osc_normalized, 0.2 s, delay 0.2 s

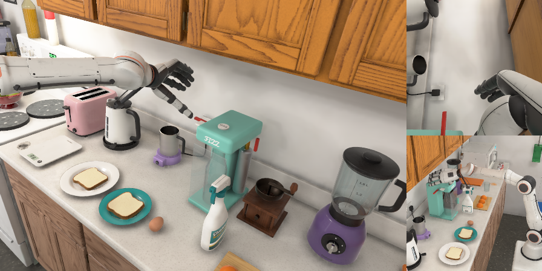R 820 -157 402, 64 -44 -63, 69 69 22, 136, tips 21 -16 175, 30 149 177, 6 149 178, -18 150 173, -40 147 146. Camera 92 -699 779, 74 46 -50, 57 -82 9

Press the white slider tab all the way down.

[0.146, 0.031, -0.091, 0.000, 0.000, 0.000, -1.00, 0.000, 0.000, 0.000, 0.000, 0.000, 0.000, 0.000, 0.000, 0.000, 0.000, 0.000, 0.000, 0.000, 0.000, 0.000]
